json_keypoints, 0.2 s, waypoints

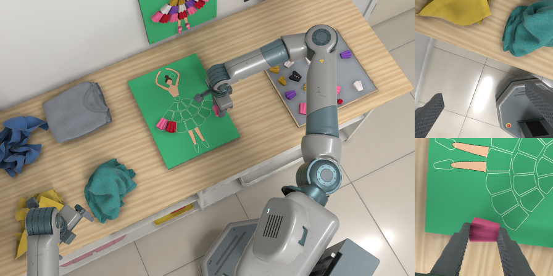R 510 -345 883, -1 -1 -100, 87 -49 0, 43. L 561 323 1104, 0 0 -100, 0 -100 0, 128. Base. Camera 118 228 2479, 21 -27 -94, -81 -59 -1
{"right": {"points": [510.2, -344.4, 1002.6, 482.0, -329.8, 882.7, 537.1, -360.5, 882.6]}, "left": {"points": [561.0, 323.0, 1223.9, 560.9, 249.2, 1103.8, 560.7, 397.2, 1103.9]}, "base": [0.0, 0.0, 0.000]}

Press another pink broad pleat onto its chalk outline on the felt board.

{"right": {"points": [579.9, -239.4, 992.2, 558.4, -220.7, 872.2, 600.8, -259.0, 872.2]}, "left": {"points": [560.6, 323.0, 1224.1, 560.5, 249.0, 1104.1, 560.4, 397.0, 1104.1]}, "base": [0.0, -0.3, 0.000]}
